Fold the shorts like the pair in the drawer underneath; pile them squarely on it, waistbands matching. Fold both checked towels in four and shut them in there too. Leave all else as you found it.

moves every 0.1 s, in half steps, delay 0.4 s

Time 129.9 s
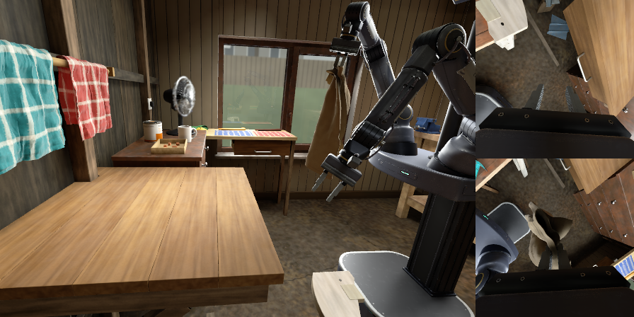C516 R605477511482598507411481541010e671445556 L568582421453588509422454542044e638466420

R478500521500484502500 L462522525508484517500e478580427
R476500524500484502500 L459524529508484519500e475578458
R476502524500482500500 L461524529508484517500e474574477
R476502524502482500500 L464526530508484517497e475574489
R478500521500482502500 L463526528508484517497
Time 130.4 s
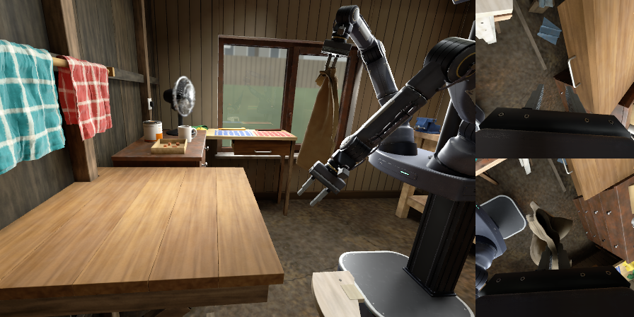C516 R597478517480598504405480525010e669446557 L557590429439579506424440526044e633482397

R478500521500482502500 L463528528508484517500
R478500521500484500500 L465524528508484517500
R476502522500484500500 L465526528508486517500
R476500524500482502500 L463526528508484517500
R478500521500482502500 L465526526507484515500
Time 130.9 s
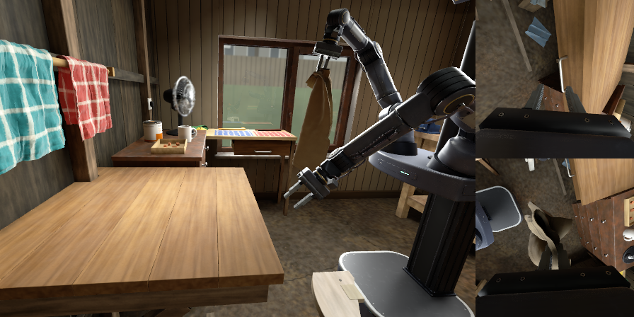C516 R591479523480598502403479511010e667448559 L548597435429570501430429512041e626501395

R483498516500486502500 L474518522505488513500
R488498511500492500500 L485512514504492509500
R497498505 L493506506
hold
L502498500
